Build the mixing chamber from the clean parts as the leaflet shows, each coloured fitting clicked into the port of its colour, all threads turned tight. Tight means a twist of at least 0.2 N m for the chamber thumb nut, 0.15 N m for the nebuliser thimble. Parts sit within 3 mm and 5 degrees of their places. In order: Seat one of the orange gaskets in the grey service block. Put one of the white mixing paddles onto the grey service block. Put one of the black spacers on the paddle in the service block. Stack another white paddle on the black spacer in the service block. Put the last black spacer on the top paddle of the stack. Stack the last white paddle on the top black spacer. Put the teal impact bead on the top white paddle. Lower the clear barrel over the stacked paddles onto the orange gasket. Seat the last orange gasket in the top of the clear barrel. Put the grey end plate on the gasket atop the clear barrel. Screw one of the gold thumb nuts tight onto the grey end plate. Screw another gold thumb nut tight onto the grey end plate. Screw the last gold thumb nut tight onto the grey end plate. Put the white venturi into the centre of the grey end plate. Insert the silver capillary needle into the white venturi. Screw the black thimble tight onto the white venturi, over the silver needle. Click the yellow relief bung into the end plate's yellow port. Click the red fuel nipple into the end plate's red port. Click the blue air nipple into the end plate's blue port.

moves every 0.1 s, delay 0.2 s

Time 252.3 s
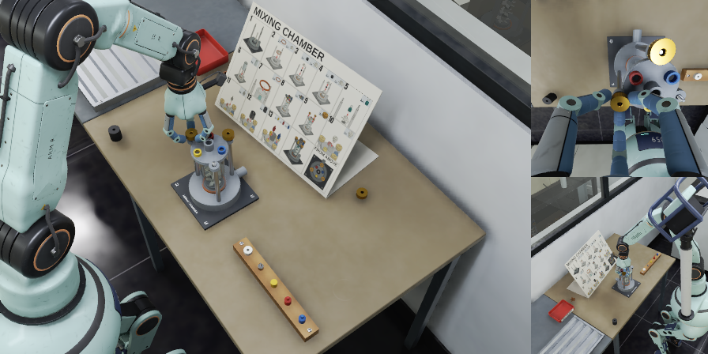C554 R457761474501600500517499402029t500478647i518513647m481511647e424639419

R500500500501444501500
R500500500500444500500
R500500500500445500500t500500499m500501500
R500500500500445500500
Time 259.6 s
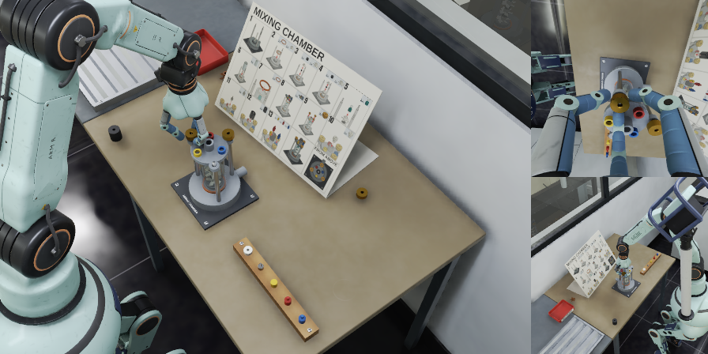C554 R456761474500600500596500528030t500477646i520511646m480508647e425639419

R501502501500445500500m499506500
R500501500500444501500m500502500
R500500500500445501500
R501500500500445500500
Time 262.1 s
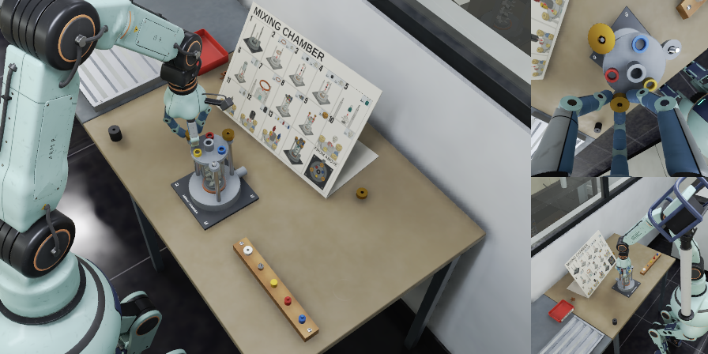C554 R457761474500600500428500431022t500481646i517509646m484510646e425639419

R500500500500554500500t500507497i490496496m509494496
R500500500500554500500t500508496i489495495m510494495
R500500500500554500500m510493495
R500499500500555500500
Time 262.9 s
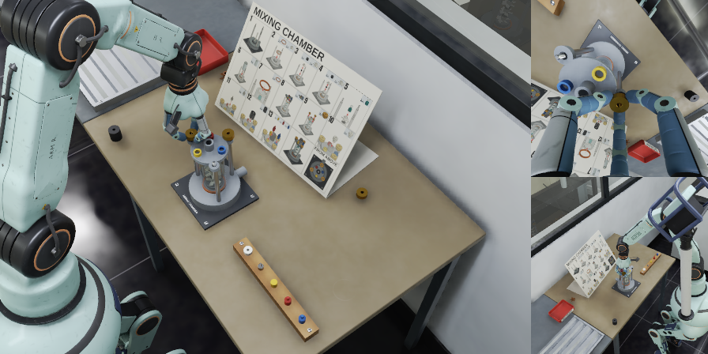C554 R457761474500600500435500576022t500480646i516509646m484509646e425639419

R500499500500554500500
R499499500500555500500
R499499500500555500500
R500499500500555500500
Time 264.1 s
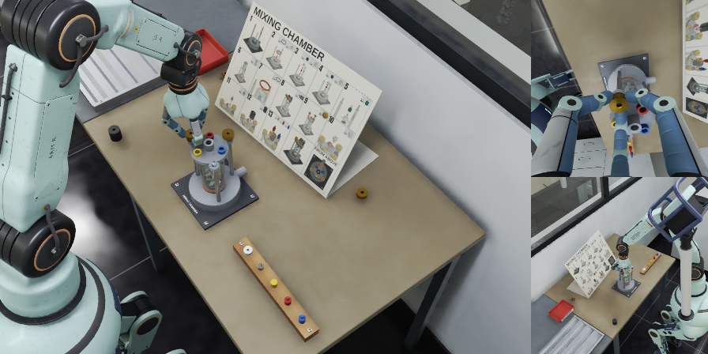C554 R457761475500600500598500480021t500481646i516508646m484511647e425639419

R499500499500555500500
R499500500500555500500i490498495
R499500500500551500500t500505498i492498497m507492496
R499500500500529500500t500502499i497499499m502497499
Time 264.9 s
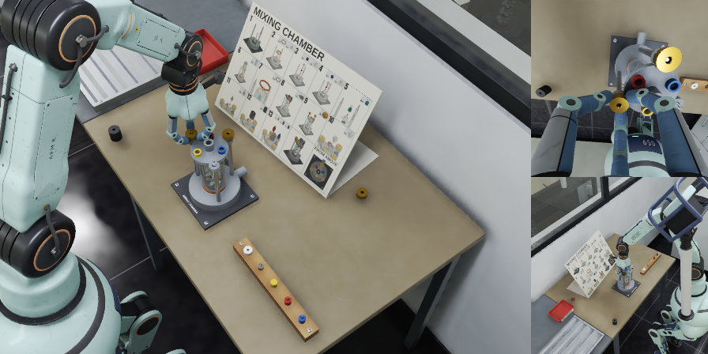C554 R457761474500600500525500403024t500480646i517510646m483512647e425639419

R500500500500445500500t500501500
R500500500500446500500t500501500
R500500500500445501500
R500500500500444501500
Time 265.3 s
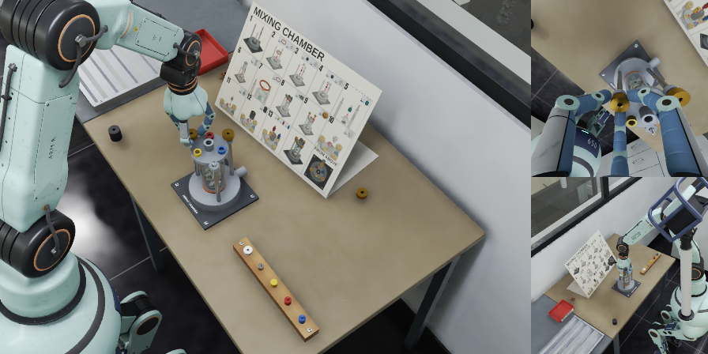C554 R457761474500600500586500449027t500479646i519510646m481512647e425639419

R500500500500445500500t500499500i501501500m499500500
R500500500501446500500t500498501
R501500500501446500500
R502502501500444501500m499505500
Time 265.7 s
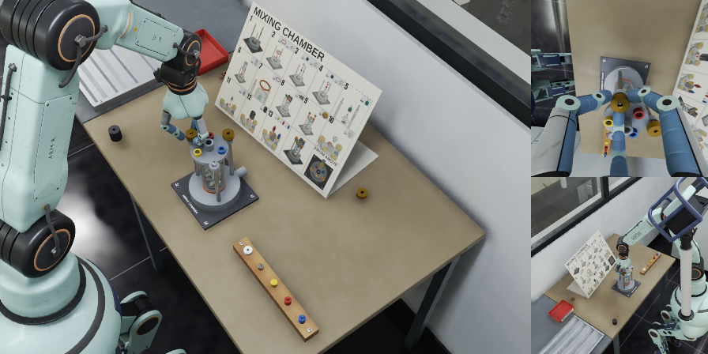C554 R456761474500600500595500530027t500479646i519511646m480508646e425639419

R501503501500445501500m499506501
R500501500500445500500m500502500
R500499500500445500500
R500500500500446500500
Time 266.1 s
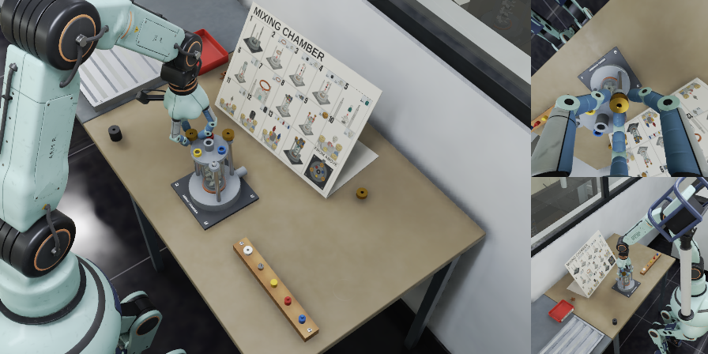C554 R457761474500600500541500591029t500477647i520511646m481511646e425639419

R501501500500446500500t500499500
R500500500500445500500m499500500
R500500500500444500500i501501500
R500500500500444500500
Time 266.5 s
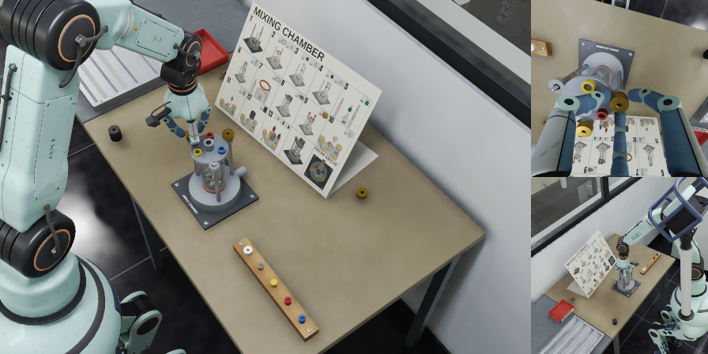C554 R457761474500600500462500592030t500477647i520511646m480512646e425639419

R500500500500446500500m500499500
R500500500500446500500
R500500500500449500500t500505500i496498500m504498500
R500500500500471500500m504498500
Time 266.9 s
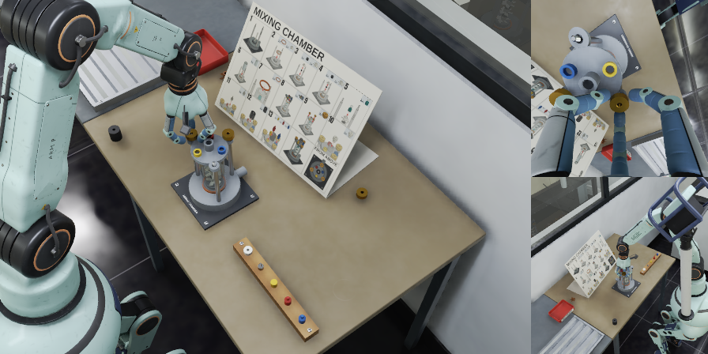C554 R457761474500600500406500534031t500476647i520512646m479512646e425639419

R500500500500494500500t500505500i496498500m504498500
Rt500500499i496497500m504498500
Rt500501500i500499500m500499500
Rt500505498i496497498m504497498
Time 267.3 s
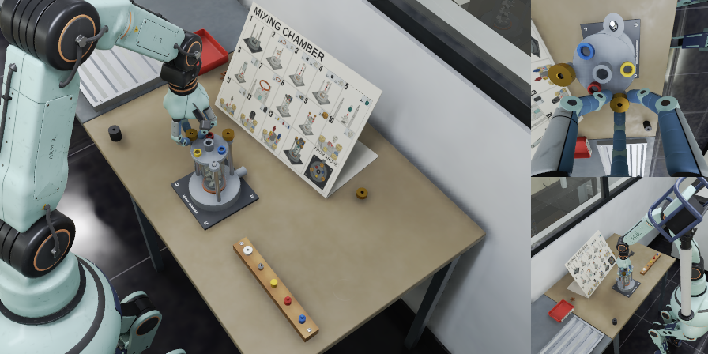C554 R457761474500600500400500500024t500480647i517510647m483510647e425639419

Rt500509497i492496496m508495496
R500500500500504500500t500511495i489494494m511494494
R500500500500523500500t500510496
R499500500500544500500
R499499500500553500500m509493495
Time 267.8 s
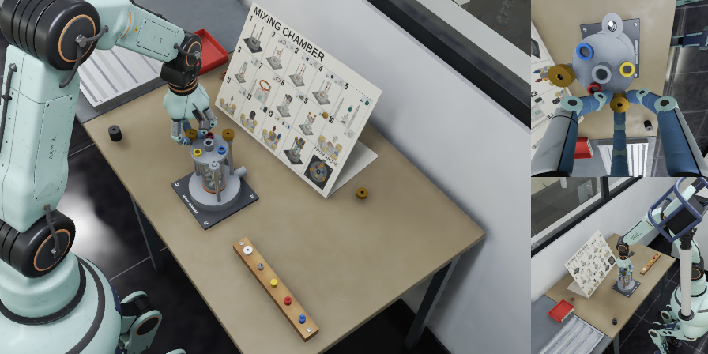C554 R457761474500600500400500503022t500481647i516510646m484510646e425639419

R500499500500555500500t500509496
R500500500500555500500
R500499500500556500500
R500499500500555500500
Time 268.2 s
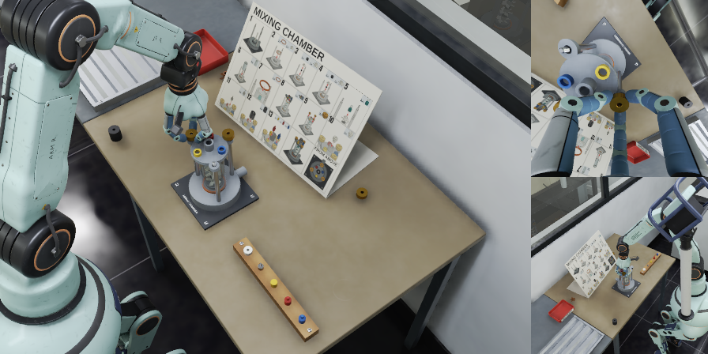C554 R457761474500600500427500569021t500481647i516509646m485510646e425639419

R500499500500555500500i489496495m508492495
R499499500500554500500
R500499500500554500500
R500499500500554500500
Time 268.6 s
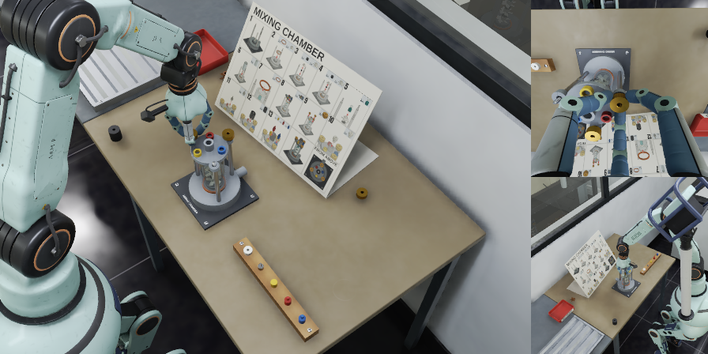C554 R457762474500600500503500600022t500481646i516509646m484510646e425639419

R500499500500555500500
R500499500500555500500
R500499500500555500500
R500500499500556500500i490497496m506488495
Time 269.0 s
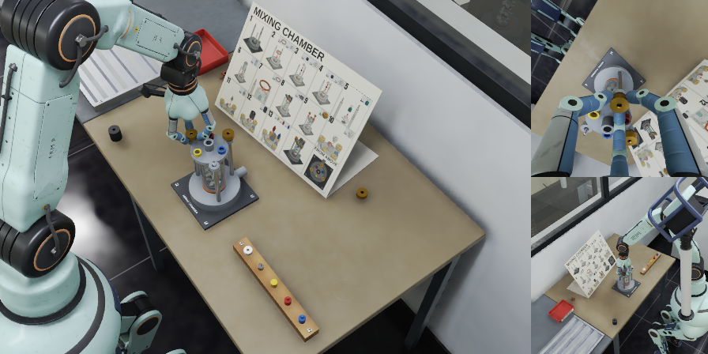C554 R457762474500600500576500565022t500481646i516510646m484509646e425639419

R500501499501552500500i490498496m504486495
R499500500501533500500
R499500499
R499500499500502501500
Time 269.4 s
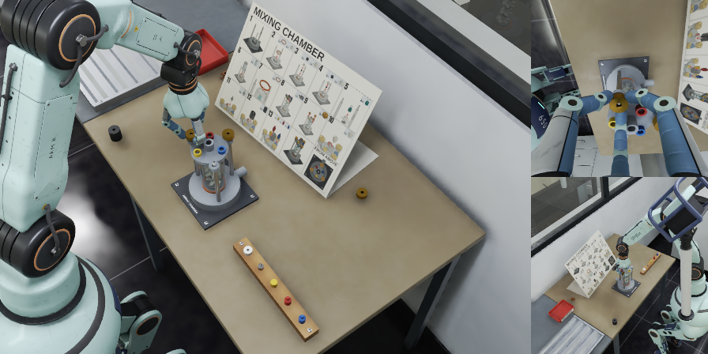C554 R457761475501600500600499491021t500481646i515509646m485511646e425639419

hold
hold
R499500499500517500500t500511495i489495494m511486492
R499500499500535500500t500518491i480490488m520481486
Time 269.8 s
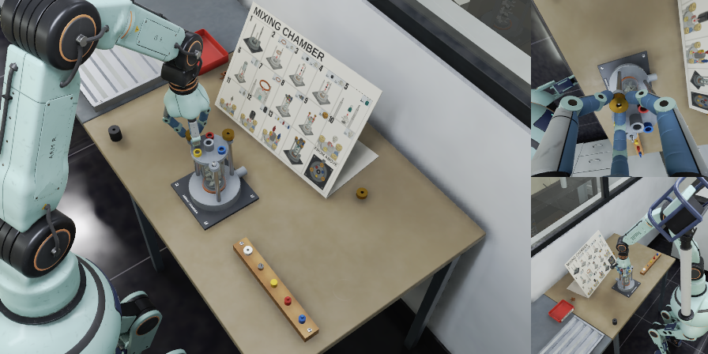C554 R457761475500600500598500480021t500481646i515509646m484511646e425639419

R499500499500541500500t500523488i475486483m525479480
R499500499500542500500m525478480
R498499499500542500500
R498499500500540500500i475488483
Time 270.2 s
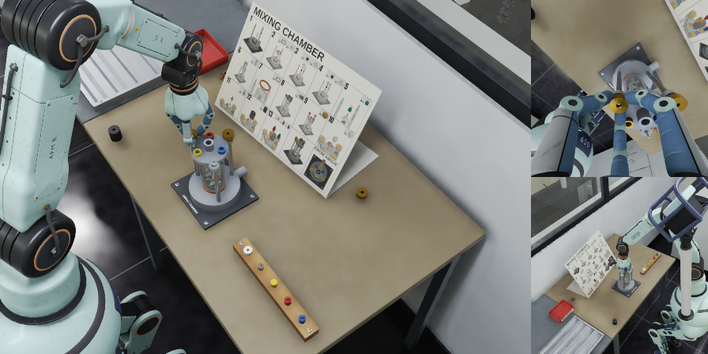C554 R457762475500600500582500442020t500482646i514509645m484511646e425639419

R499499500500525500500i474489483
Rm522476480
hold
Rt500523487i473491483m521475480
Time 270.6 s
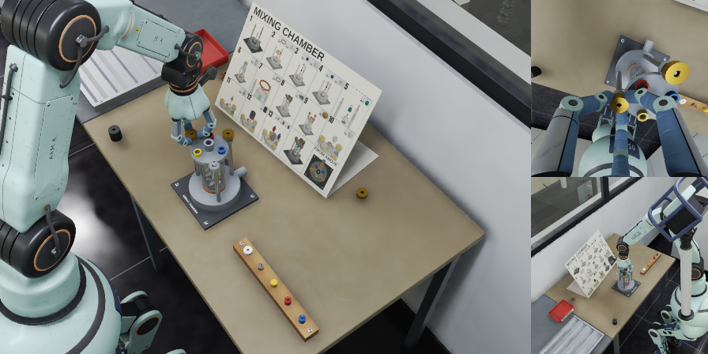C554 R457762474500600500541500409019t500482646i515507645m486512646e425639419

R498499500500503500500
R499499500499517500500
R499499500499529500500m521474480
R499499501500523500500i473492483
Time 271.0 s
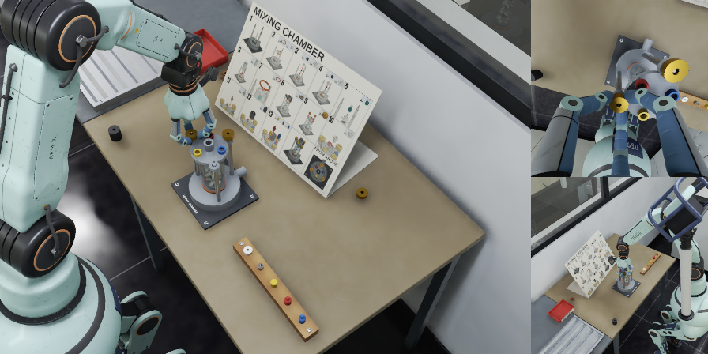C554 R457762474500600500539500408019t500482646i515507645m486512645e425639419

hold
Ri472493484m520472480
hold
R499499501500499500500t500518491i480492489m518479485
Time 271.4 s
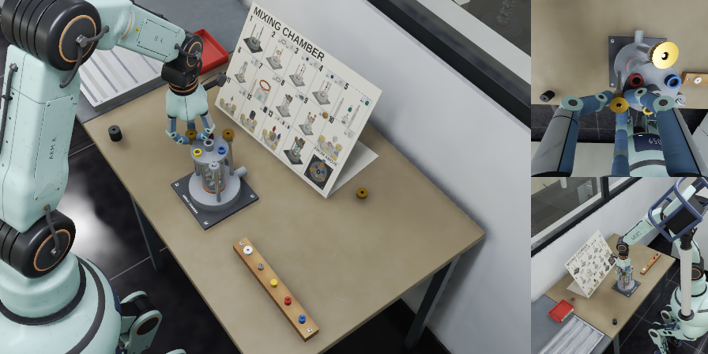C554 R457762474500600500511500401019t500482646i516507645m486512645e425639419

R499499501500493500500t500506498i492498497m506493497
R499498501500488500500t500499500i501500500m499501500
R499491501500490500500t500497500i502501500m497501500
R500482498500494500500t500500499i499499499m500499499
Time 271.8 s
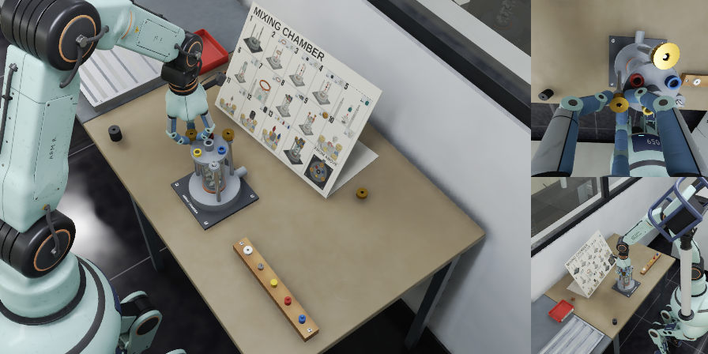C554 R457761474500600500516500401020t500482646i516507646m486512646e425639419

R502476487500489500500t500499499i500500499m499500499
R508477476500480500500t500493500i505504500m494502500
R523482468500470500500i507505501m492502501
R538491465500462500500t500494501i506505501
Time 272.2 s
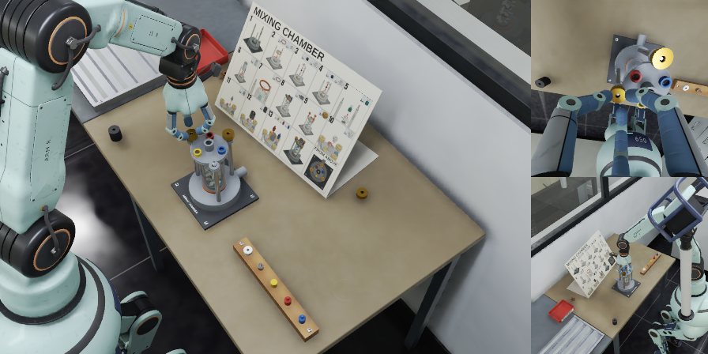C554 R457755472500600500531500405023t500480646i517507646m485513645e422637414

R548501470500456500500m496500501
R552510476499452500500
R553516481499451500500
R551519485500452499500i500501500m499500500
